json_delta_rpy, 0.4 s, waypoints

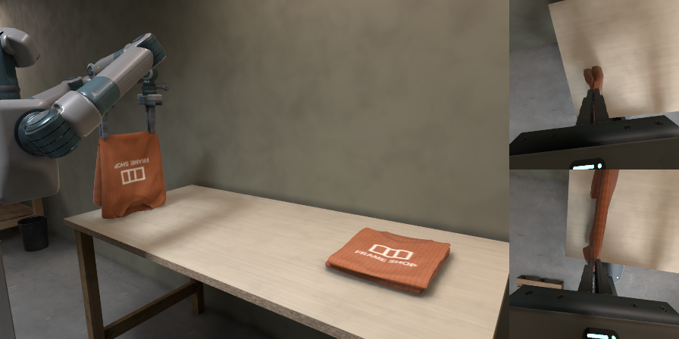R 429 155 367, 0 6 -100, 0 -100 -6, 5. L 660 154 367, 0 6 -100, -1 -100 -6, 4. Base. Camera -353 -1293 503, 76 62 -19, 63 -78 -3

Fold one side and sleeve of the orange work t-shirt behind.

{"right": {"position": {"x": 0.2, "y": -48.2, "z": -20.9}, "rotation": {"roll": 3.7, "pitch": 0.4, "yaw": 0.0}}, "left": {"position": {"x": 0.1, "y": -48.1, "z": -20.6}, "rotation": {"roll": 3.8, "pitch": -0.2, "yaw": 0.0}, "grip": 0.01}, "base": {"forward": 0.0, "left": 0.2, "turn_left": 0.0}}
